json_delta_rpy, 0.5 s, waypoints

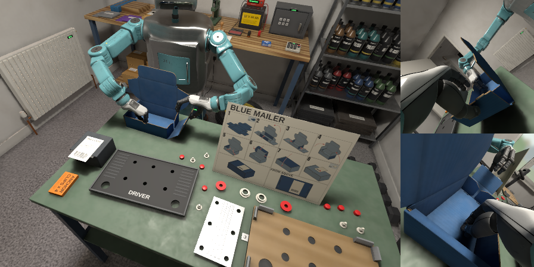R 582 -10 835, -9 2 -100, 7 100 1, 0, tips 12 53 121, 19 48 123, 5 41 118. L 571 205 944, 6 -55 -83, -9 83 -55, 53, tips 15 -14 124, 21 -81 126, 4 -82 125. Base. Camera 1263 419 1540, -70 -14 -70, -26 96 6

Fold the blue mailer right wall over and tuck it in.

{"right": {"position": {"x": 2.0, "y": -4.1, "z": -14.8}, "rotation": {"roll": -0.8, "pitch": 0.2, "yaw": -0.1}, "thumb": {"thumb_x": 6.0, "thumb_y": 17.3, "thumb_z": -9.5}, "index": {"index_x": 0.1, "index_y": -10.3, "index_z": -5.2}, "middle": {"middle_x": -0.6, "middle_y": 1.4, "middle_z": 2.3}}, "left": {"position": {"x": -2.4, "y": 100.8, "z": -25.1}, "rotation": {"roll": 0.8, "pitch": 0.2, "yaw": 4.7}, "grip": 0.56, "thumb": {"thumb_x": 0.0, "thumb_y": 1.0, "thumb_z": 0.0}, "index": {"index_x": 0.0, "index_y": -0.2, "index_z": 0.0}, "middle": {"middle_x": 0.0, "middle_y": -0.1, "middle_z": 0.0}}, "base": {"forward": 0.0, "left": -0.1, "turn_left": 0.0}}
